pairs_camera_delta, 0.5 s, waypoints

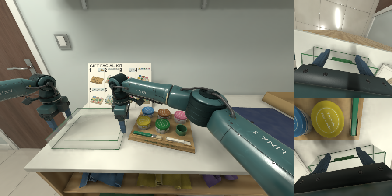R -104 122 499, 2 87 50, -1 50 -87, 80. L -410 121 501, -2 88 48, 1 -48 88, 80. Base. Camera 400, 0 -87 -49

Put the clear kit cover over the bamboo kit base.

R: position x=-10 y=-44 z=-25 rotation rx=+0.0 ry=-1.5 rz=+0.5 grip=+1 | L: position x=+10 y=-44 z=-25 rotation rx=+0.2 ry=+1.5 rz=+0.1 grip=-1 | base forward=+0 left=+0 turn_left=+0.0
